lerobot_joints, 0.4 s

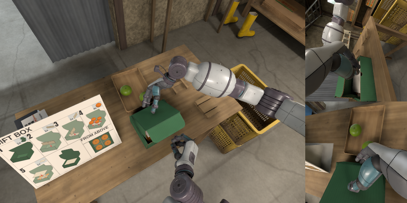R joints 56 31 -44 84 70 -78 69, 724 -66 101, -41 72 -56, 71 -14 -69, 85, tips 21 5 153, 30 111 155, 6 110 154. L joints 49 47 -73 134 5 -46 3, 497 -21 126, 66 -7 -75, -14 97 -20, 0, tips 20 -50 152, 30 -64 154, 6 -65 153. Torso joints 536. Base. Camera 424 229 910, 34 -35 -87, -66 -75 5
{"right_j1.pos": 56.4, "right_j2.pos": 31.1, "right_j3.pos": -43.7, "right_j4.pos": 83.7, "right_j5.pos": 70.0, "right_j6.pos": -77.7, "right_j7.pos": 69.1, "right_grip.pos": 71, "right_thumb_x.pos": 21.5, "right_thumb_y.pos": 5.4, "right_thumb_z.pos": 153.1, "right_index_x.pos": 29.5, "right_index_y.pos": 111.0, "right_index_z.pos": 154.6, "right_middle_x.pos": 6.0, "right_middle_y.pos": 110.3, "right_middle_z.pos": 154.1, "left_j1.pos": 49.2, "left_j2.pos": 47.2, "left_j3.pos": -73.2, "left_j4.pos": 133.8, "left_j5.pos": 5.2, "left_j6.pos": -45.9, "left_j7.pos": 2.6, "left_grip.pos": 0, "left_thumb_x.pos": 20.2, "left_thumb_y.pos": -50.4, "left_thumb_z.pos": 152.3, "left_index_x.pos": 30.4, "left_index_y.pos": -64.3, "left_index_z.pos": 154.4, "left_middle_x.pos": 6.1, "left_middle_y.pos": -65.4, "left_middle_z.pos": 153.3, "t1.pos": 535.8, "forward.pos": 0.0, "left.pos": 0.0, "turn_left.pos": 0.0}

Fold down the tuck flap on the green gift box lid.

{"right_j1.pos": 56.4, "right_j2.pos": 31.1, "right_j3.pos": -43.6, "right_j4.pos": 83.8, "right_j5.pos": 70.0, "right_j6.pos": -77.7, "right_j7.pos": 69.1, "right_grip.pos": 71, "right_thumb_x.pos": 21.0, "right_thumb_y.pos": 5.8, "right_thumb_z.pos": 153.1, "right_index_x.pos": 29.5, "right_index_y.pos": 110.4, "right_index_z.pos": 153.9, "right_middle_x.pos": 6.1, "right_middle_y.pos": 110.5, "right_middle_z.pos": 154.1, "left_j1.pos": 63.4, "left_j2.pos": 50.5, "left_j3.pos": -82.8, "left_j4.pos": 133.9, "left_j5.pos": 24.3, "left_j6.pos": -42.1, "left_j7.pos": -14.5, "left_grip.pos": 0, "left_thumb_x.pos": 21.9, "left_thumb_y.pos": -52.9, "left_thumb_z.pos": 152.2, "left_index_x.pos": 30.2, "left_index_y.pos": -62.2, "left_index_z.pos": 153.6, "left_middle_x.pos": 6.0, "left_middle_y.pos": -65.5, "left_middle_z.pos": 153.4, "t1.pos": 535.8, "forward.pos": 0.0, "left.pos": -0.1, "turn_left.pos": 0.0}
